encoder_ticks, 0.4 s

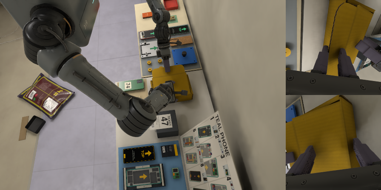R joints 60 30 -123 89 -4 -15 -54, 398 -37 856, 24 54 -81, 18 -84 -51, 86. L joints 39 47 -90 98 -25 -10 -52, 360 98 881, 13 -58 -81, 17 -79 59, 25. Torso joints 617. Base. Camera 415 -652 1868, -16 50 -85, 99 9 -13
2725,2384,646,3063,2007,1881,1437,86,2490,2583,1028,3158,1767,1930,1460,25,617,0,0,2048

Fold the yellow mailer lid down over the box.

2694,2367,647,3017,2037,1909,1425,94,2499,2645,1036,3217,1750,1933,1466,24,617,0,0,2048
